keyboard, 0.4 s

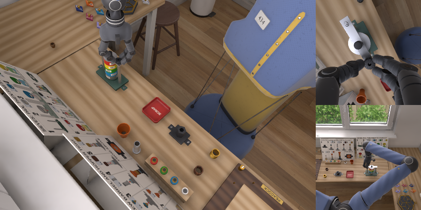R -83 704 628, 0 100 0, 97 0 24, 16, tips 0 -20 177, 15 18 178, -15 20 178. Base. Camera 1621, 9 85 51, 99 -11 0

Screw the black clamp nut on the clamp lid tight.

> w2 e42 x15
